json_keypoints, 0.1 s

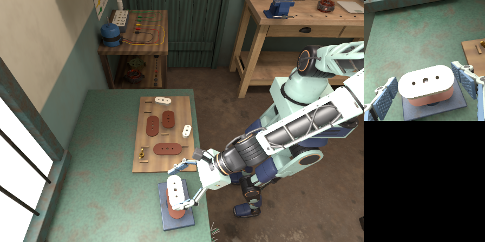R 525 353 145, 69 6 -72, 14 -99 5, 102. Base. Camera 533 640 814, -4 -65 -76, -100 2 3
{"arm": {"points": [441.8, 345.5, 231.5, 516.1, 413.3, 142.0, 533.7, 292.4, 148.6]}, "base": [0.0, 0.0, 0.000]}

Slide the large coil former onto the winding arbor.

{"arm": {"points": [441.6, 345.6, 226.7, 516.8, 407.7, 137.5, 532.7, 298.4, 143.4]}, "base": [-0.1, 0.0, 0.000]}
